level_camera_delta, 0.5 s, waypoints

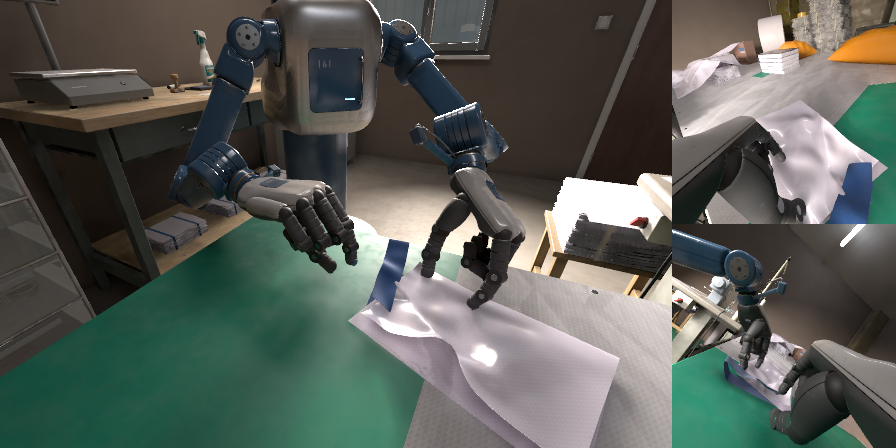R 2 309 427, 51 79 -32, 67 -61 -43, 13, tips 22 42 176, 23 91 178, 7 61 105, -14 57 94, -30 56 85. L 196 341 402, -35 91 -23, -55 0 83, 46, tips 24 -19 177, 22 -112 178, 9 -62 104, -14 -58 92, -30 -56 83. Camera 1062, 0 49 87, 100 0 0

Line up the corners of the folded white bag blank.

R500500500500500500501t500500500i501500500m500500500r500500500l501500500 L502465504500501500498t498500500i500499500m500500500r500500499l500500501
